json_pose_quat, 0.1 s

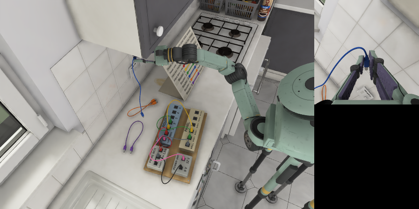R 868 -52 462, 97 19 -18, 26 -73 63, 12. Base. Camera 452 710 1197, 25 -56 -79, -94 -34 -6
{"arm": {"position": [0.868, -0.052, 0.462], "rotation": [0.161, 0.691, 0.332, 0.622], "gripper": 0.012}, "base": [0.000, 0.000, 0.000]}

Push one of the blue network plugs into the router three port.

{"arm": {"gripper": 0.000}}
